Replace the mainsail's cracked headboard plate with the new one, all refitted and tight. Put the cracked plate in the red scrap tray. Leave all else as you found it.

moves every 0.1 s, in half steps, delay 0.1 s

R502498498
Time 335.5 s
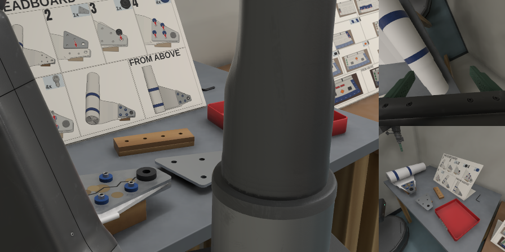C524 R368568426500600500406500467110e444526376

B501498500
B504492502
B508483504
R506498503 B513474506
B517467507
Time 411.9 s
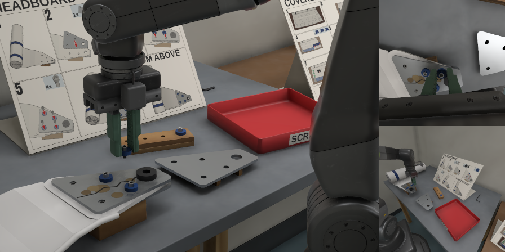C524 R474612473500600499589501546020e552515440

R531502606502606498500
R531502606502606498500
R531502606502606500500
R531502606502606500500
R529504605500606498500
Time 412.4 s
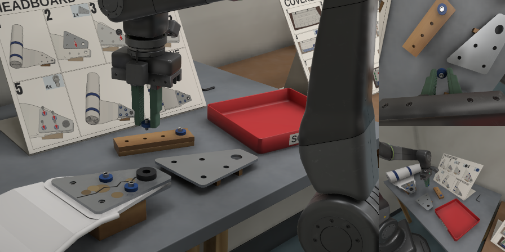C524 R482612502499600500587501451020e546516445

R528512599500600498500
R526522589500588498500
R516532555502556500500
R507538521502522500500
R502524502
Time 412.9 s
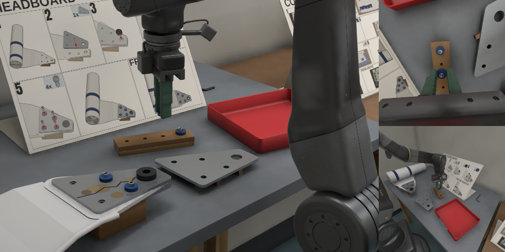C524 R487618523500600500533500406020e538518456

hold
R500500498500500500500
hold
R500502498
R500516498
R501528496
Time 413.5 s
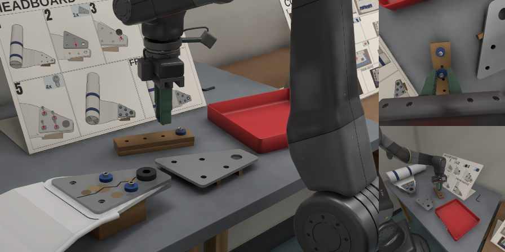C524 R487621523500600500533500405020e536519457

R500528498
R500522498
R500518498
R502514498
R502508500
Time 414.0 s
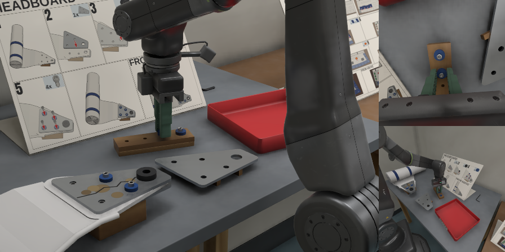C524 R487627522500600500533500405020e534520459

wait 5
R500500498
hold
hold
hold
R500500498500500500511
hold
hold
hold
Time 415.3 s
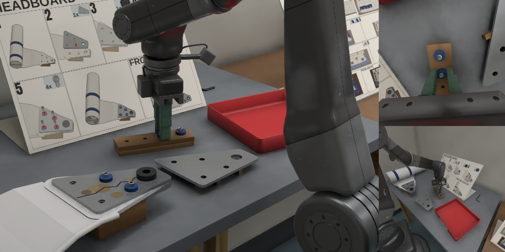C524 R487628522500600500533500405020e533520460

hold
hold
R502484498
R502462498
R500440488500516500500
R496426469500544500500
